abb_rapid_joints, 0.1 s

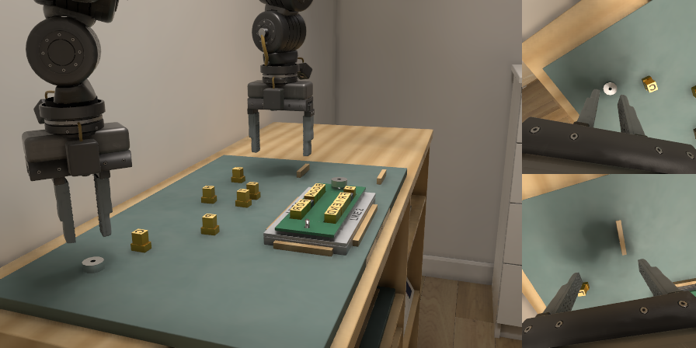R joints 103 16 -120 92 -64 11 71, 555 -157 75, 0 0 -100, -100 -7 0, 90. L joints 102 25 -124 75 -64 17 104, 617 284 70, 0 0 -100, -60 -80 0, 30. Torso joints 741. Base. Camera 165 732 307, 42 -86 -28, -90 -43 -3
T_ROB_R: MoveAbsJ [102.9,16.2,-119.6,91.6,-63.9,11.5,70.7], vmax, fine, tool0;
T_ROB_R: g_MoveTo 90.4;
T_ROB_L: MoveAbsJ [101.7,24.7,-124.3,75.4,-63.9,17.2,104.4], vmax, fine, tool0;
T_ROB_L: g_MoveTo 30.3;
Set_torso [740.8];
Set_base [0.0,0.0,0.0];

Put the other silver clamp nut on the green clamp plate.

T_ROB_R: MoveAbsJ [102.9,16.1,-119.6,91.4,-63.9,11.5,70.6], vmax, fine, tool0;
T_ROB_L: MoveAbsJ [100.1,24.3,-124.4,74.5,-62.9,16.4,103.7], vmax, fine, tool0;
